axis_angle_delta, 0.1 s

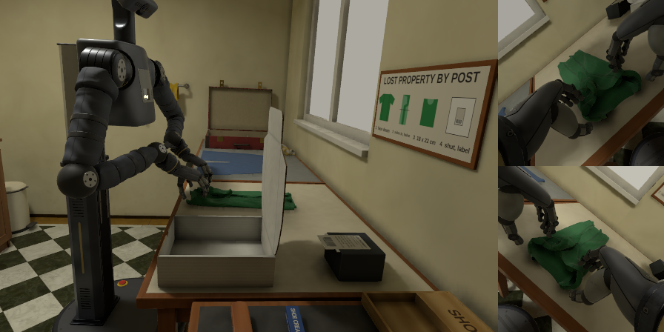R 295 -21 46, 11 19 -98, 93 32 17, 54, tips 15 12 124, 21 82 125, 4 82 125, -13 82 122, -28 85 110. L 291 120 45, 13 -16 -98, -97 18 -16, 51, tips 15 -14 124, 21 -79 125, 4 -80 126, -12 -80 122, -28 -82 109. Base. Camera 495 -1186 442, 0 97 -23, 100 1 5

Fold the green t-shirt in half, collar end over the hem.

right position: 0.1 0.0 -0.8; rotation: -0.38 0.93 0.00 2.5; gripper: 6.0; thumb: 0.0 -0.2 0.0; index: 0.0 0.2 0.0; middle: 0.0 0.3 0.0; ring: 0.0 0.3 0.0; little: 0.0 0.3 0.0
left position: 0.0 -0.3 -0.9; rotation: 0.29 0.96 0.00 2.1; gripper: 5.3; thumb: 0.0 0.1 0.0; index: 0.0 -0.2 0.0; middle: 0.0 -0.1 0.0; ring: 0.0 -0.2 0.0; little: 0.0 -0.2 0.0
base: 0.0 0.0 0.0
